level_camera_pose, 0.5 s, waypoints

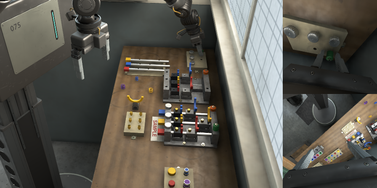R -143 559 824, 0 100 0, 53 0 85, 110. L 313 924 1491, 37 93 -2, 7 -1 100, 36. Base. Camera 964, 0 63 78, 100 0 0
R464640456500600500553500585110 L578731623537593498507499600036 B500500500

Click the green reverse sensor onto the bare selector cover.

L578730623537593498507499600000
